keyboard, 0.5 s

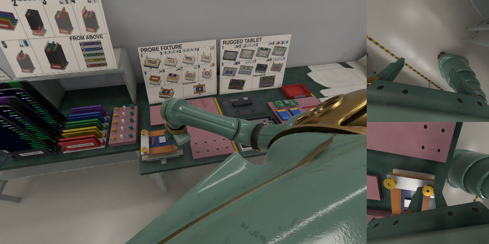R -23 544 290, 0 100 1, 53 0 -85, 26. L -535 425 -153, 0 100 0, 79 0 62, 110. Base. Head -38 53. Camera 624, 0 80 60, 100 0 0

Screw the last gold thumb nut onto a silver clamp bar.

R> w1 x26
